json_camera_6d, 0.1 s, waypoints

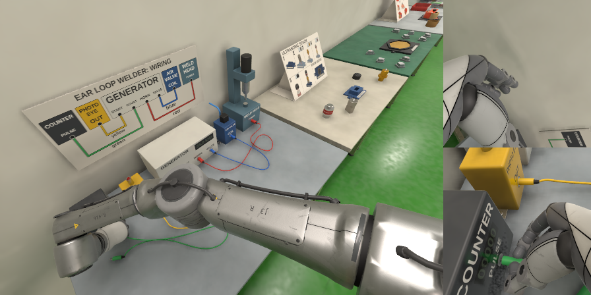R -396 290 692, -60 34 72, 71 -19 68, 0, tips 18 40 122, 20 61 123, 7 49 68, -11 46 60. L -497 254 122, 13 -61 78, 86 -32 -39, 104, tips 9 10 133, 25 -112 135, 6 -113 135, -11 -113 131. Base. Camera 704, -7 -70 -71
{"right": {"position": [-0.396, 0.290, 0.692], "rotation": [-0.365, -0.922, 0.127, 0.709, -0.186, 0.680], "gripper": 0.000, "thumb": [0.018, 0.040, 0.122], "index": [0.020, 0.061, 0.123], "middle": [0.007, 0.049, 0.068], "ring": [-0.011, 0.046, 0.060]}, "left": {"position": [-0.497, 0.254, 0.122], "rotation": [-0.489, -0.723, -0.488, 0.863, -0.317, -0.394], "gripper": 0.104, "thumb": [0.009, 0.010, 0.133], "index": [0.025, -0.112, 0.135], "middle": [0.006, -0.113, 0.135], "ring": [-0.011, -0.113, 0.131]}, "base": [0.000, 0.000, 0.000]}

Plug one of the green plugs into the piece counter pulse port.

{"right": {"position": [-0.402, 0.284, 0.698], "rotation": [-0.363, -0.924, 0.124, 0.709, -0.187, 0.680], "gripper": 0.000, "thumb": [0.020, 0.061, 0.112], "index": [0.023, 0.042, 0.112], "middle": [0.007, 0.048, 0.067], "ring": [-0.011, 0.045, 0.061]}, "left": {"position": [-0.498, 0.255, 0.124], "rotation": [-0.488, -0.724, -0.488, 0.863, -0.317, -0.393], "gripper": 0.104, "thumb": [0.009, 0.010, 0.133], "index": [0.025, -0.112, 0.135], "middle": [0.006, -0.113, 0.135], "ring": [-0.011, -0.113, 0.131]}, "base": [0.000, 0.000, 0.000]}
